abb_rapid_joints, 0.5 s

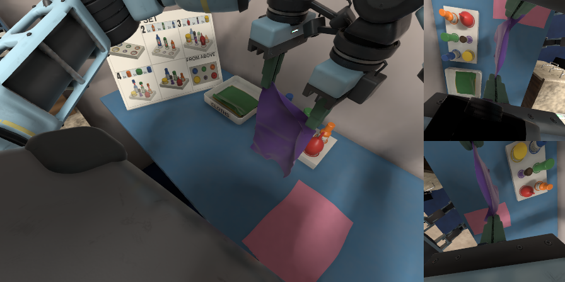R joints 130 6 -83 80 99 -99 3, 503 31 230, 0 0 -100, 96 -29 0, 2. L joints 132 30 -84 89 100 -102 -47, 542 150 249, 0 0 -100, -96 29 0, 2. Torso joints 368. Base. Head 36 52. Camera 189 44 482, 50 36 -79, 59 -81 0
T_ROB_R: MoveAbsJ [130.2,5.6,-83.1,79.8,99.0,-99.5,2.6], vmax, fine, tool0;
T_ROB_R: g_MoveTo 1.8;
T_ROB_L: MoveAbsJ [131.8,30.4,-83.7,88.6,100.3,-102.3,-46.7], vmax, fine, tool0;
T_ROB_L: g_MoveTo 1.8;
Set_torso [368.2];
Set_base [0.0,0.0,0.0];
Set_head [36.0,52.0];

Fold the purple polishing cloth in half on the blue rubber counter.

T_ROB_R: MoveAbsJ [129.2,0.4,-85.3,64.0,96.3,-98.2,-13.9], vmax, fine, tool0;
T_ROB_R: g_MoveTo 0.0;
T_ROB_L: MoveAbsJ [131.8,27.0,-86.9,77.0,98.6,-100.5,-50.8], vmax, fine, tool0;
T_ROB_L: g_MoveTo 0.2;
Set_base [0.1,0.0,0.0];
Set_head [35.9,52.0];
